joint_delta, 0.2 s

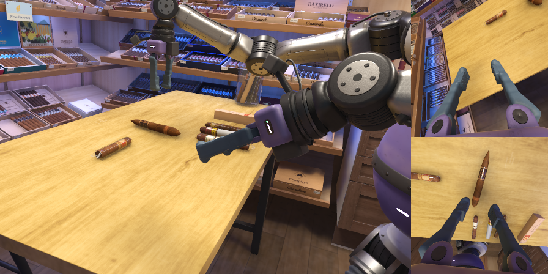R joints 59 55 -28 63 55 -112 44, 525 -585 147, 0 0 -100, -79 -61 0, 40. L joints 84 20 -95 92 -126 30 -150, 578 -88 144, 48 -69 -54, -85 -51 -10, 46. Torso joints 146. Camera 787 301 307, -41 -86 -32, -91 40 9

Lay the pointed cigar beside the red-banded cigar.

done
